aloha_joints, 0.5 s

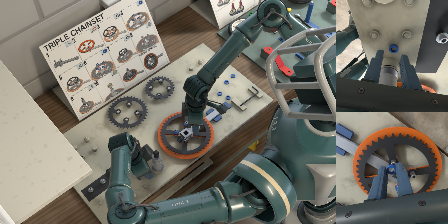R joints 109 -1 -118 93 -70 63 44, 396 57 71, 1 -1 -100, -65 76 -1, 17. L joints 104 63 -122 106 -71 65 -77, 405 275 42, -11 -27 -96, 94 -35 -1, 30. Torso joints 365. Base. Camera -178 693 1347, 43 -39 -81, -71 -70 -4
[1.817, 1.103, -2.137, 1.846, -1.243, 1.137, -1.342, 0.27, 1.903, -0.015, -2.060, 1.616, -1.228, 1.098, 0.761, 0.15, 0.365, 0.000, 0.000, 0.000]

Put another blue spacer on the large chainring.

[1.812, 1.102, -2.137, 1.844, -1.245, 1.132, -1.343, 0.27, 1.895, -0.024, -2.067, 1.619, -1.238, 1.085, 0.784, 0.00, 0.365, 0.000, 0.000, 0.000]
